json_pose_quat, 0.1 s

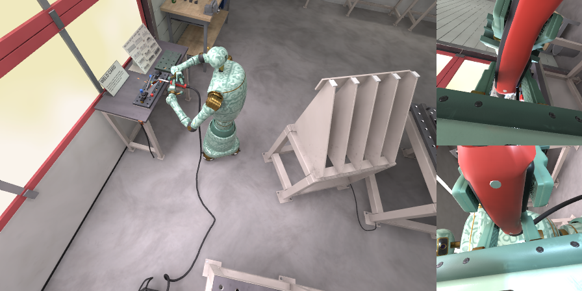R 433 -21 137, -59 81 1, 10 8 -99, 34. L 511 -28 135, 23 -97 0, 0 -1 -100, 41. Base. Camera -85 1167 1351, 4 -48 -87, -97 -23 8
{"right": {"position": [0.433, -0.021, 0.137], "rotation": [0.687, -0.654, -0.263, 0.177], "gripper": 0.034}, "left": {"position": [0.511, -0.028, 0.135], "rotation": [0.081, -0.084, 0.701, -0.704], "gripper": 0.041}, "base": [0.000, 0.000, 0.000]}

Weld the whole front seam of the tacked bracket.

{"right": {"position": [0.433, -0.025, 0.138], "rotation": [0.690, -0.651, -0.264, 0.175], "gripper": 0.000}, "left": {"position": [0.510, -0.032, 0.135], "rotation": [0.081, -0.084, 0.701, -0.703], "gripper": 0.036}}
